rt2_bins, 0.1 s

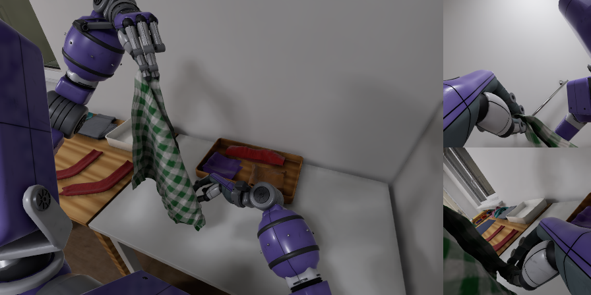R 446 -44 948, -53 74 -41, 81 58 0, 7, tips 15 35 125, 24 56 126, 7 59 125, -10 40 66. L 409 -26 1322, -33 -52 -79, 42 67 -61, 0, tips 15 -39 125, 23 -49 125, 8 -49 126, -10 -43 56. Base. Camera 84 -318 1468, 71 34 -61, 41 -91 -3

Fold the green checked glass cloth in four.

0 128 128 128 128 128 128 255 128 129 128 128 126 127 128 127 128 128 128 128 128 128 128 128 128 128 255 128 128 128 128 128 128 128 128 128 128 128 128 128 128 128
